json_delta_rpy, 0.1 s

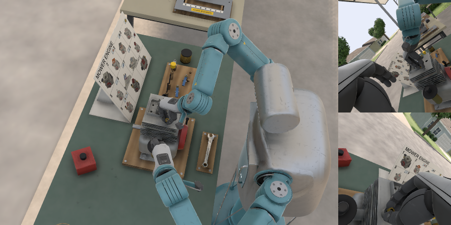R 483 -24 1019, 0 0 -100, 81 -58 0, 5, tips 15 36 124, 21 56 125, 3 55 125. L 479 211 1127, 13 -32 -94, -35 87 -34, 82, tips 15 2 125, 21 -96 126, 4 -96 125. Base. Camera 459 779 2169, 1 -59 -81, -99 -14 9

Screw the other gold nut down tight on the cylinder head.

{"right": {"position": {"x": 0.2, "y": -0.1, "z": -0.4}, "rotation": {"roll": 0.1, "pitch": -0.1, "yaw": -12.6}, "grip": 0.00}}
